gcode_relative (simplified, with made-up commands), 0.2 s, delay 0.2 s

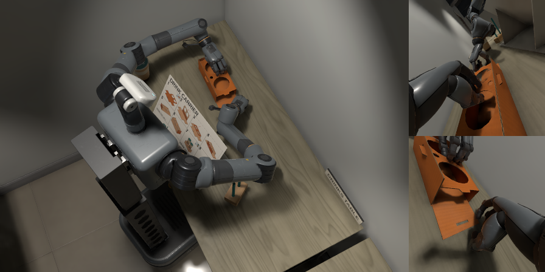R 541 16 9, 11 4 -99, 93 34 12, 17, tips 17 23 108, 26 69 109, 6 44 75, -13 40 67. L 580 217 65, -2 -39 -92, 7 92 -39, 15, tips 17 -31 124, 25 -63 125, 6 -63 123, -14 -63 121. Base. Camera -148 -685 1792, 24 35 -90, 77 -64 -4

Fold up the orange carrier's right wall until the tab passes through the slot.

T1 G91 G1 X0.3 Y0.5 Z-2.0 A0.0 B0.0 C0.0 S17.5
T2 G91 G1 X0.0 Y0.0 Z0.0 A0.0 B0.0 C0.0 S15.9
